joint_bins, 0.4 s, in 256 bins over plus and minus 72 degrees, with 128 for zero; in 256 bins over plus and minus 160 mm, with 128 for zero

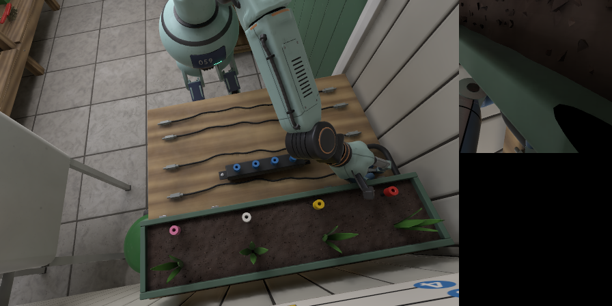R joints -10 52 64 66 45 83, 667 292 799, 26 73 -63, -38 -53 -76, 14, tips 0 -15 146, 13 6 147, -13 7 147. Torso joints 161. Base. Camera 747 -68 1353, -40 4 -92, 28 96 -8

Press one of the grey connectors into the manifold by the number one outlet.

128 128 127 128 128 128 4 128 142 119 110 118 113 146 117 113 128 128 128 128
